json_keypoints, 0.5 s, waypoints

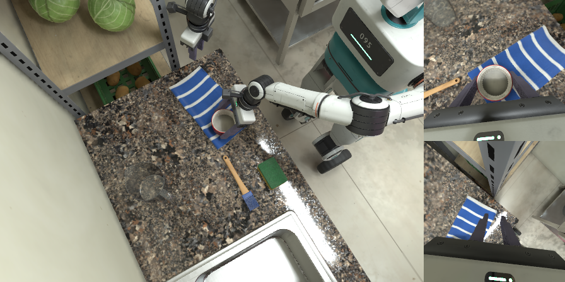R 549 -309 132, 7 -10 -99, -86 -51 -1, 36. L 583 -68 30, 44 -13 -89, -28 -96 0, 89. Camera 781 293 1147, -12 -27 -95, -88 48 -3
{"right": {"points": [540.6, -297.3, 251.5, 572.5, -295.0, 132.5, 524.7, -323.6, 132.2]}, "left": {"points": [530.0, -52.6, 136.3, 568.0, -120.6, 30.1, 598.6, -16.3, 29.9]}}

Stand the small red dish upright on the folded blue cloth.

{"right": {"points": [540.3, -297.4, 251.8, 572.3, -295.1, 132.8, 524.5, -323.7, 132.5]}, "left": {"points": [529.9, -52.5, 134.0, 563.1, -137.2, 27.7, 603.7, 0.9, 27.7]}}
